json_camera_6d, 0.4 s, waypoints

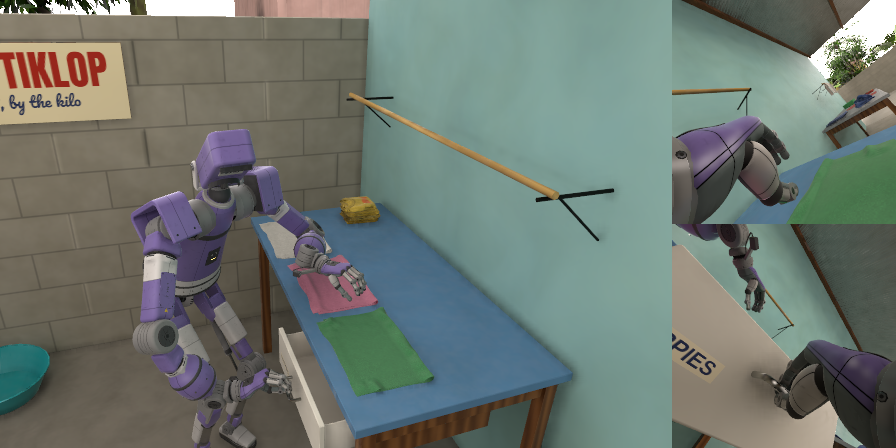R -149 507 1537, 92 38 13, 40 -83 -39, 0, tips 16 40 122, 21 50 122, 5 57 124, -12 60 122. L 56 227 1605, 55 83 -13, -55 47 69, 35, tips 15 -22 124, 21 -72 125, 4 -72 125, -13 -73 122. Base. Camera 1804, 3 -91 -42
{"right": {"position": [-0.149, 0.507, 1.537], "rotation": [0.041, -0.405, 0.913, 0.399, -0.831, -0.387], "gripper": 0.000, "thumb": [0.016, 0.040, 0.122], "index": [0.021, 0.050, 0.122], "middle": [0.005, 0.057, 0.124], "ring": [-0.012, 0.060, 0.122]}, "left": {"position": [0.056, 0.227, 1.605], "rotation": [-0.626, 0.308, -0.716, -0.552, 0.474, 0.686], "gripper": 0.035, "thumb": [0.015, -0.022, 0.124], "index": [0.021, -0.072, 0.125], "middle": [0.004, -0.072, 0.125], "ring": [-0.013, -0.073, 0.122]}, "base": [0.000, 0.000, 0.000]}

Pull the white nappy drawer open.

{"right": {"position": [-0.236, 0.516, 1.507], "rotation": [0.042, -0.409, 0.912, 0.399, -0.830, -0.390], "gripper": 0.000, "thumb": [0.019, 0.066, 0.110], "index": [0.020, 0.043, 0.119], "middle": [0.005, 0.051, 0.121], "ring": [-0.012, 0.056, 0.120]}, "left": {"position": [0.055, 0.226, 1.606], "rotation": [-0.626, 0.308, -0.716, -0.552, 0.474, 0.686], "gripper": 0.035, "thumb": [0.015, -0.022, 0.124], "index": [0.021, -0.072, 0.125], "middle": [0.004, -0.072, 0.125], "ring": [-0.013, -0.074, 0.122]}, "base": [0.000, 0.000, 0.000]}
